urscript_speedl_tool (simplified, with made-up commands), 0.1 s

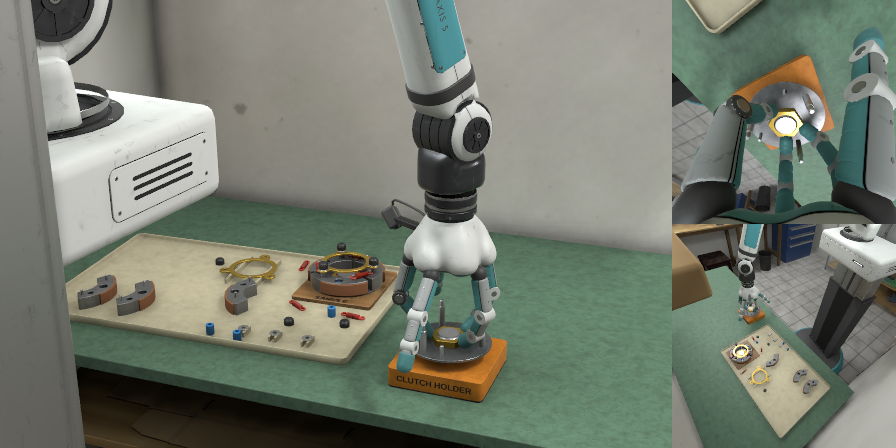R 119 609 1197, 0 100 0, 97 0 -24, 35, tips 0 -25 146, 103 -33 138, 18 20 147, -12 21 146, -103 -34 137. Base. Camera 667, -1 37 93, 100 2 0

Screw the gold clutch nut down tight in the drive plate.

speedl(in_tool([0.000, 0.000, 0.000, -0.01, -0.02, 0.16]), a=5)
rq_move(223)
set_thumb([0.000, 0.009, -0.005])
set_index([0.000, 0.000, 0.000])
set_middle([-0.013, -0.005, -0.009])
set_ring([-0.004, -0.011, -0.006])
set_little([0.018, 0.006, 0.015])
set_base([0.000, 0.000, 0.00])
